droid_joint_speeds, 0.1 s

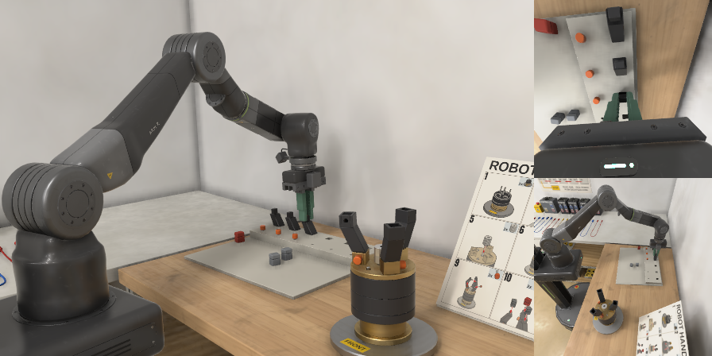R joints -9 66 46 -2 68 105, 753 37 74, 0 -3 -100, 100 -10 0, 13. Torso joints 529. Base. Camera -393 -896 466, 72 67 -19, 67 -74 -4

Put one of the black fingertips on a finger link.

[0.00, -0.06, -0.01, 0.00, 0.06, 0.00, 1.00, 0.000, 0.000, 0.000, 0.00]
